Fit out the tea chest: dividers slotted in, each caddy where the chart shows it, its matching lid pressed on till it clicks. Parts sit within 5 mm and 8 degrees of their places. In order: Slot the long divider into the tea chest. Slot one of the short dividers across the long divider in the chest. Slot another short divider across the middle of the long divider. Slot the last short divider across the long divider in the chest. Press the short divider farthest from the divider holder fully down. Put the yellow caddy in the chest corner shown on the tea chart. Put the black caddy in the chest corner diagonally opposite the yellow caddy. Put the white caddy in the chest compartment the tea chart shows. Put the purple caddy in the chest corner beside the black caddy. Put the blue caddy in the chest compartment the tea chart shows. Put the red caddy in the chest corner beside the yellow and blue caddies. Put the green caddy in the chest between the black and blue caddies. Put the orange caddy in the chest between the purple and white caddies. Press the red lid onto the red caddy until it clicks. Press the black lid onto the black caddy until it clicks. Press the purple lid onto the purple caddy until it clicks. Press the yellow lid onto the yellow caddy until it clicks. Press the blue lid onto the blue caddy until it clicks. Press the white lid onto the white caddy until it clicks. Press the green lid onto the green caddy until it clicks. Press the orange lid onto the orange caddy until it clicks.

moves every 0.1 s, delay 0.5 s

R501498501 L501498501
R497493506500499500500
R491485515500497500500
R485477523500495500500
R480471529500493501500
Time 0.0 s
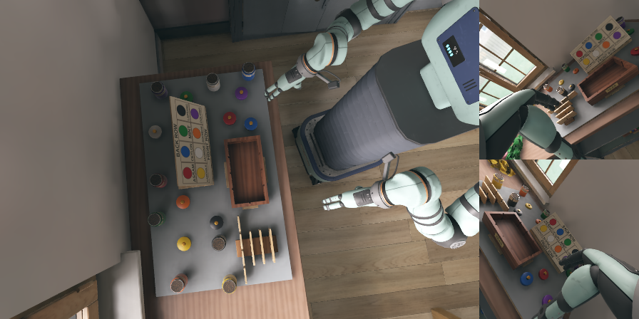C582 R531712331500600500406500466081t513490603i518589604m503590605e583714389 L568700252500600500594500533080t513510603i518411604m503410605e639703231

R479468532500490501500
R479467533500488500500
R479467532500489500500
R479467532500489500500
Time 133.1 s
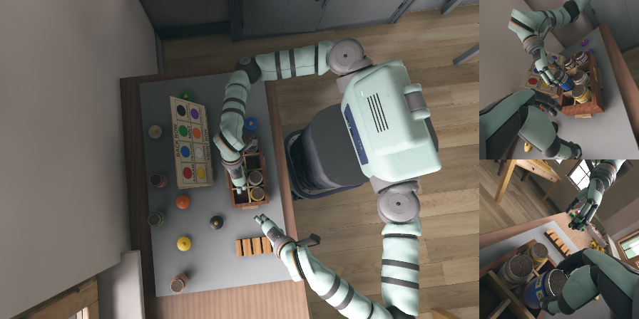C582 R498746267500600500519500402043t514511604i518566605m503566605e505728356 L522736229500600500572500431059t512497604i518425605m503425605e599695173

R501505501
R501502501
hold
hold
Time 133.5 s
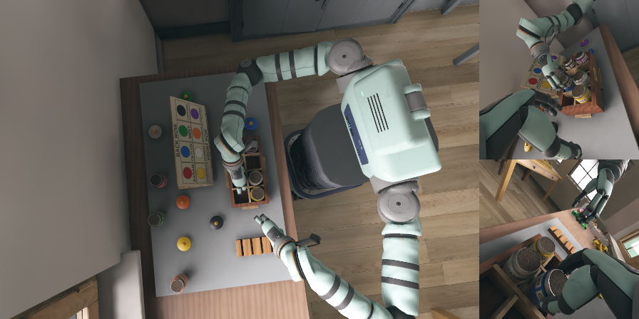C582 R498753268500600500519500402043t514511604i518566605m503566605e506733357 L522736229500600500572500431059t512497604i518425605m503425605e599695173

Rt500513498i499492499m500496499
Rt500504500i500497500m500498500
Rt500499500i500501500m500501500
Rt500499500i500501500
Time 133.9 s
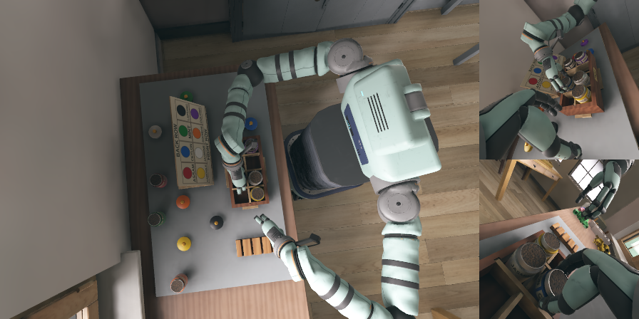C582 R498756267500600500519500402043t514511604i518566605m503566605e507735357 L522736229500600500572500431059t512497604i518425605m503425605e599695173

Rt500499500i500502500m500502500
Rt500498500i500502500m500503500
Rt500495500i500506500m500506500
Rt500494500i500507500m500507500
Rt499496500
hold
R501496501
R501487501
R500477501
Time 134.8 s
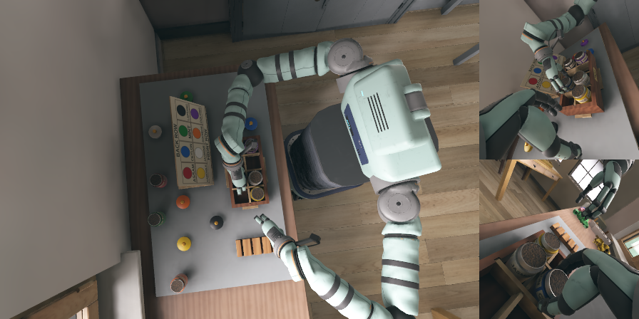C582 R498756267500600500519500402050t514507605i518570605m503570605e507735357 L522736229500600500572500431059t512497604i518425605m503425605e599695173

R494467500
R487463498
R476470494
R468480491
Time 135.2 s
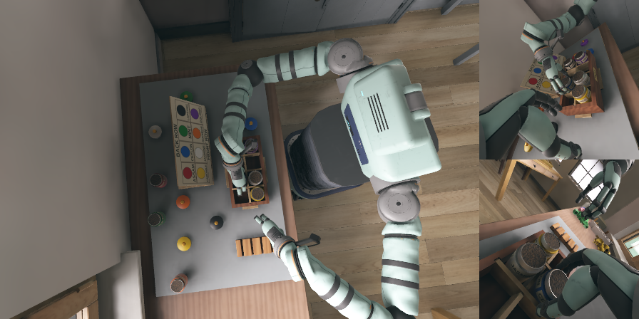C582 R498756267500600500519500402060t513503605i518575605m503575605e507735357 L522736229500600500572500431059t512497604i518425605m503425605e599695173

R470491492
R477498495
R488499498
hold
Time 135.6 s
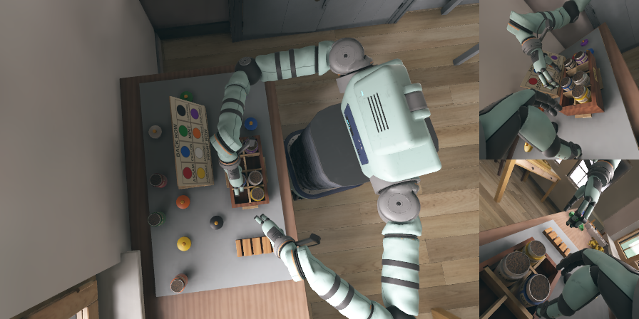C582 R495743267500600500519500402060t513503605i518575605m503575605e505725355 L522736229500600500572500431059t512497604i518425605m503425605e599695173

hold
hold
B501501501
B505507504
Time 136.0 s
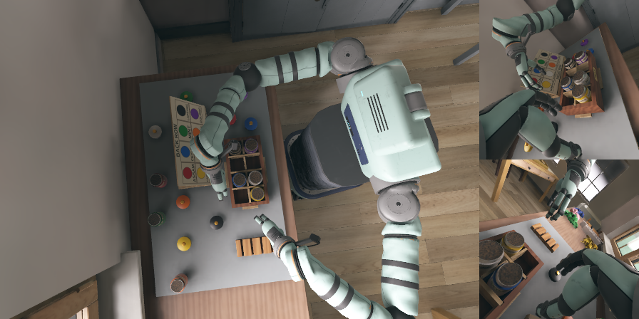C582 R482739263501600500519500402060t513503605i518575605m503575605e504720347 L521736229500600500572500431059t512497604i518425605m503425605e599695173

B512519511
B520532518
R500501493 B525541523
B527544525
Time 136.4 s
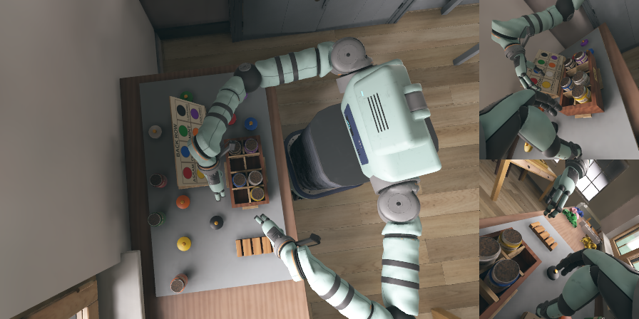C582 R481739263500600500519500402060t513503605i518575605m503575605e504719346 L522736229500600500572500431059t512497604i518425605m503425605e599695173

B526541524
B522534520
B515523513
B506509506
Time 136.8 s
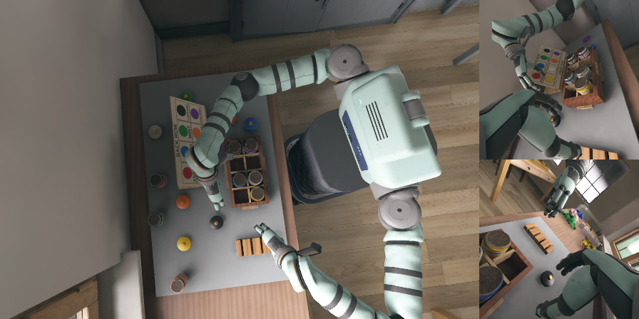C582 R480738251500600499522499402060t513503605i518575605m503575605e501719333 L522735219500600499575500433059t512497604i518425605m503425605e600695163

hold
hold
hold
hold
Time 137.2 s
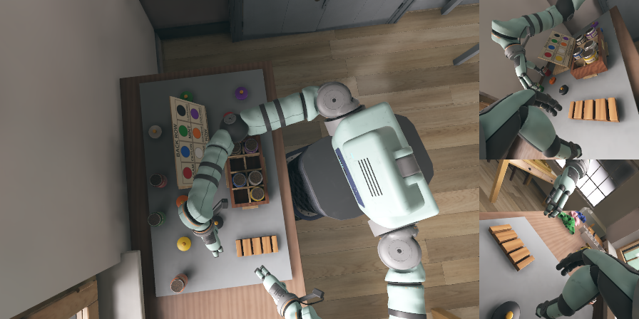C582 R479739217500600501529501404060t513503605i518575605m503575605e494719305 L523737189500600501579500439059t512497604i518425605m503425605e606694142

hold
hold
hold
hold
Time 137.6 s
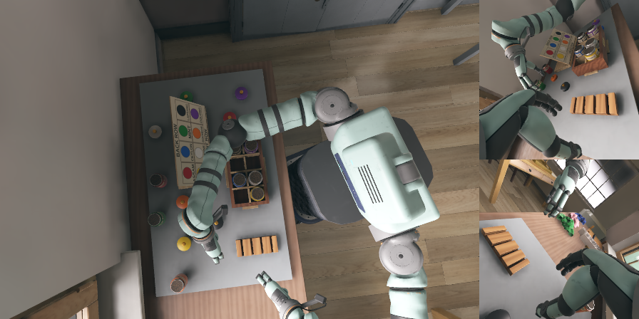C582 R479738216500600500530500404060t513503605i518575605m503575605e493720301 L524735188500600500580500440059t512497604i518425605m503425605e606694139

hold
R490497511500508500500
R478496522500518500500
R472495529500527500500
